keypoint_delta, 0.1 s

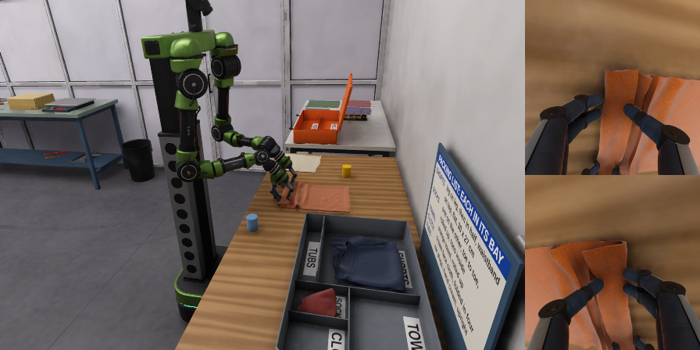R 66 818 1479, 16 99 3, -95 14 28, 25, tips 0 -21 145, 12 22 146, -12 21 146. L 92 818 1627, 13 99 -9, 97 -14 -18, 28, tips 0 24 145, 12 -22 146, -12 -22 146. Base. Camera 849, -2 42 91, 100 5 0

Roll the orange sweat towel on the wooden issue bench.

R500509500504500498496502501t500498500i500499500m500500501 L500510500495500501504498499t500498500i500502500m500501500 B500500500
